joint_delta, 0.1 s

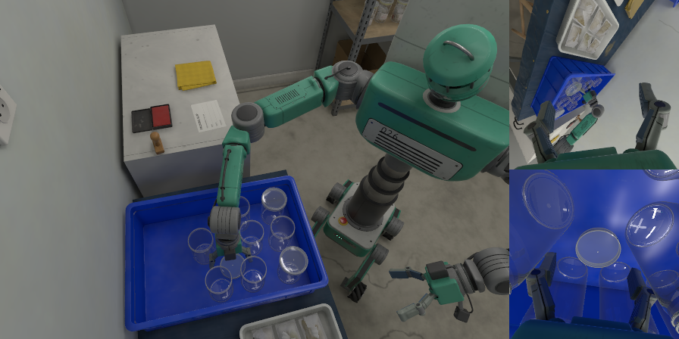R joints 82 31 95 64 -93 -75 -15, 680 -258 57, 14 16 -98, -74 68 0, 104. L joints 152 22 18 121 113 -14 -18, 546 143 270, 58 -60 -55, 80 28 53, 116. Torso joints 231. Base. Camera 896 -27 1044, -45 -33 -83, -61 79 2

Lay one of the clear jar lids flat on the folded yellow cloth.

R496499497497500506499500 B500500500
